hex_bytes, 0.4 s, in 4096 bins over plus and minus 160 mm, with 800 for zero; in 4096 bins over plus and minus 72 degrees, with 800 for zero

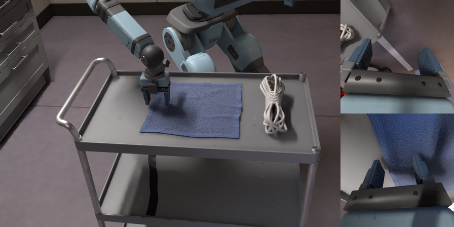R -109 805 1189, 0 100 0, 98 0 -17, 60. L 424 566 1429, 0 100 0, 82 0 58, 94. Camera 1680, -5 59 81, 100 8 0

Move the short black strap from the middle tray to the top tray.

8257F06258008008005CE800800800800800800000
